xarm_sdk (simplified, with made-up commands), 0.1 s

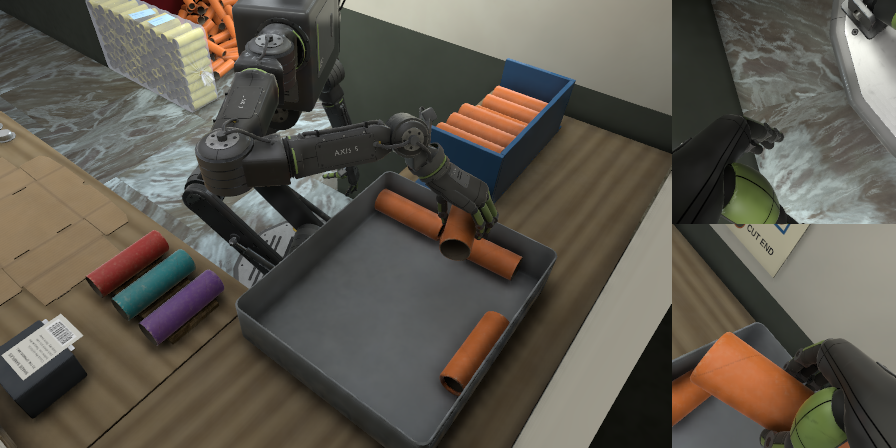R 464 -411 988, 9 2 -100, 99 -9 9, 47, tips 15 16 124, 21 78 125, 4 78 125, -13 78 122, -28 79 109. L 36 343 355, -68 15 -72, -74 -9 67, 96, tips 15 12 123, 21 -106 124, 4 -106 125, -13 -107 122, -28 -104 102. Base. Camera 397 -1139 1685, -17 68 -71, 97 23 -1
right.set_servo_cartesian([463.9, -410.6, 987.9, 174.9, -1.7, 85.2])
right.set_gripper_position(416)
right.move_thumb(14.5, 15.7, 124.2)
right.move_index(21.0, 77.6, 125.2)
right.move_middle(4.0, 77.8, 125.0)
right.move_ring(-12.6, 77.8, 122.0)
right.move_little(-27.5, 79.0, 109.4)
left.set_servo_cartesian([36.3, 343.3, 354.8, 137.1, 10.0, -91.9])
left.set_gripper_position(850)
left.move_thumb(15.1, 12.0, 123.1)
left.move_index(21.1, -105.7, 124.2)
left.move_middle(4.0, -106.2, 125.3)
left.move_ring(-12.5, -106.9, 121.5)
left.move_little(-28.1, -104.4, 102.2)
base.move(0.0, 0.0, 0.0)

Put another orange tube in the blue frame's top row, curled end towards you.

right.set_servo_cartesian([474.0, -350.7, 1006.0, 177.8, -1.8, 94.1])
right.set_gripper_position(282)
right.move_thumb(14.5, 29.5, 122.2)
right.move_index(21.0, 68.6, 124.2)
right.move_middle(4.1, 75.3, 124.9)
right.move_ring(-12.4, 75.2, 121.6)
left.set_servo_cartesian([36.4, 343.3, 354.7, 137.0, 10.0, -91.9])
left.move_thumb(15.0, 12.0, 123.1)
base.move(-0.1, 0.0, 0.0)
